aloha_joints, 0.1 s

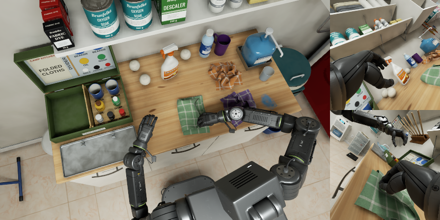R joints 53 58 -83 109 122 -25 -68, 428 -84 938, 9 42 -90, 19 88 43, 0, tips 12 31 103, 17 37 103, 5 40 106, -11 38 103, -23 40 92. L joints -8 21 5 129 -107 38 140, 473 149 1071, 64 -51 -58, -45 36 -82, 38, tips 13 -14 104, 18 -65 105, 3 -65 105, -11 -65 102, -24 -66 92. Torso joints 801. Base. Camera 141 207 2077, 35 -12 -93, -29 -96 1
[-0.143, 0.365, 0.079, 2.250, -1.871, 0.658, 2.435, 0.47, 0.013, -0.014, 0.104, 0.018, -0.065, 0.105, 0.003, -0.065, 0.105, -0.011, -0.065, 0.102, -0.024, -0.066, 0.092, 0.919, 1.010, -1.444, 1.908, 2.129, -0.430, -1.191, 0.00, 0.012, 0.031, 0.103, 0.017, 0.037, 0.103, 0.005, 0.040, 0.106, -0.011, 0.038, 0.103, -0.023, 0.040, 0.092, 0.801, 0.000, 0.000, 0.000]

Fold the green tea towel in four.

[-0.143, 0.365, 0.079, 2.250, -1.871, 0.658, 2.435, 0.48, 0.013, -0.014, 0.104, 0.017, -0.066, 0.105, 0.003, -0.065, 0.105, -0.011, -0.064, 0.102, -0.023, -0.066, 0.092, 0.914, 1.014, -1.439, 1.907, 2.135, -0.435, -1.201, 0.00, 0.016, 0.053, 0.093, 0.016, 0.025, 0.097, 0.004, 0.031, 0.101, -0.011, 0.038, 0.103, -0.023, 0.041, 0.092, 0.801, 0.000, 0.000, 0.000]
